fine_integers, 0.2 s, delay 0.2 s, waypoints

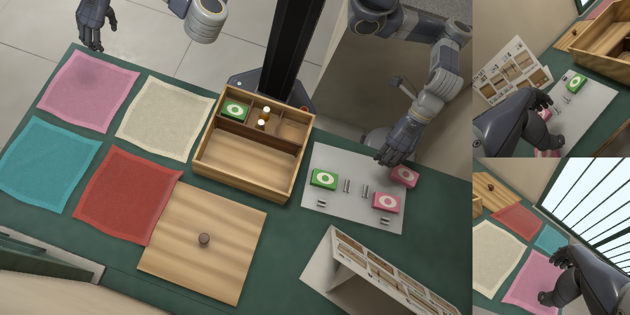R 439 -431 243, 0 0 -100, 100 0 0, 62, tips 15 8 125, 21 85 125, 4 86 125, -12 86 122, -28 89 109. L 365 417 148, 0 -1 -100, -99 14 0, 64, tips 15 -7 124, 21 -86 125, 4 -87 125, -13 -87 122, -27 -89 109. Base. Camera 949 132 1130, -35 -9 -93, -40 91 7
43910,-43106,24316,-22212,-22215,59,6227,1506,816,12462,2065,8509,12523,418,8578,12525,-1221,8628,12160,-2774,8910,10927,36500,41741,14764,20609,-23613,19,6433,1493,-720,12435,2098,-8646,12531,393,-8660,12506,-1287,-8704,12153,-2738,-8893,10890,0,0,0

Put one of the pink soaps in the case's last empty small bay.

43888,-43135,24276,-22220,-22217,37,6198,1521,787,12463,2073,8490,12588,419,8596,12528,-1225,8610,12159,-2787,9025,10923,35770,50508,13879,21234,-23124,-3,6627,1502,-741,12434,2098,-8741,12531,395,-8679,12508,-1288,-8818,12152,-2738,-8993,10890,18,8,1
